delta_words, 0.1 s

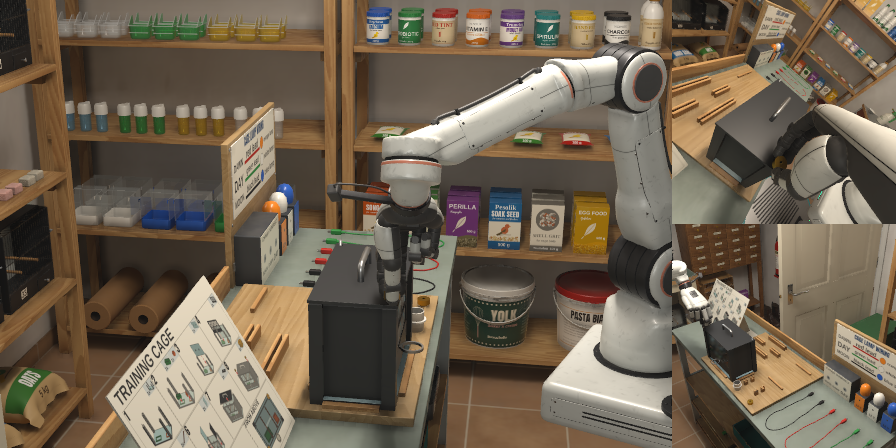R 90 646 1547, -1 100 0, 5 0 100, 15, tips 21 49 175, 34 85 177, 9 85 177, -15 61 80, -31 59 72. Base. Camera 889, 0 32 95, 100 1 0

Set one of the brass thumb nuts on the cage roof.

R left 2 cw 26 tipright 1 close 15t504530488i497486495m499485493r500500500l501500500 B500500500
